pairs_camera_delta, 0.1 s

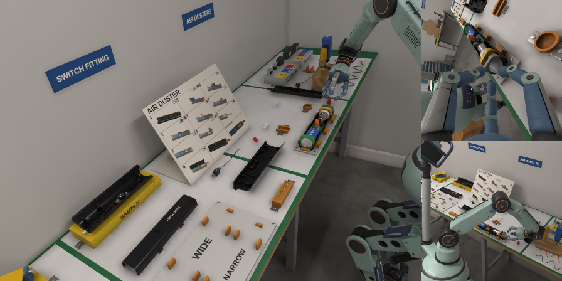R 512 -191 1296, -41 87 -28, 35 43 83, 26, tips 0 -21 146, 18 10 147, -18 10 147. Base. Camera 1498, -12 -83 -55

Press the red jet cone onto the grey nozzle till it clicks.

position x=+3 y=-2 z=-4 rotation rx=+2.3 ry=+5.5 rz=-5.2 grip=-8 thumb thumb_x=+0 thumb_y=+5 thumb_z=-2 index index_x=-7 index_y=-4 index_z=-3 middle middle_x=+7 middle_y=-4 middle_z=-3 | base forward=+0 left=+0 turn_left=+0.0
